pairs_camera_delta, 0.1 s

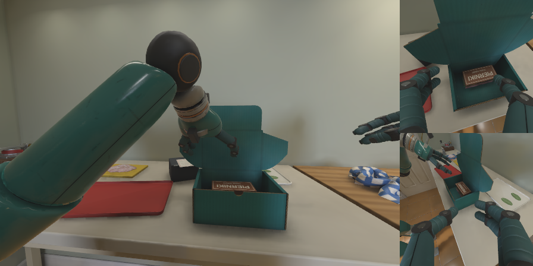R 348 5 267, -74 45 49, 52 -8 85, 30, tips 0 -24 146, 12 23 147, -12 23 147. L 28 46 357, 27 59 76, 93 5 -36, 100, tips 0 60 146, 12 -57 147, -12 -57 147. Base. Camera 255, 0 -100 -9

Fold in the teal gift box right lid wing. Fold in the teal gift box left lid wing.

R: position x=-4 y=+3 z=+31 rotation rx=+1.0 ry=-3.0 rz=+0.7 grip=+1 thumb thumb_x=+0 thumb_y=+0 thumb_z=+0 index index_x=+0 index_y=+0 index_z=+0 middle middle_x=+0 middle_y=+0 middle_z=+0 | L: position x=-49 y=-14 z=+1 rotation rx=+1.5 ry=+12.7 rz=-1.6 grip=-15 thumb thumb_x=+0 thumb_y=-5 thumb_z=+0 index index_x=+0 index_y=+12 index_z=+0 middle middle_x=+0 middle_y=+12 middle_z=+0 | base forward=+0 left=+0 turn_left=+0.0
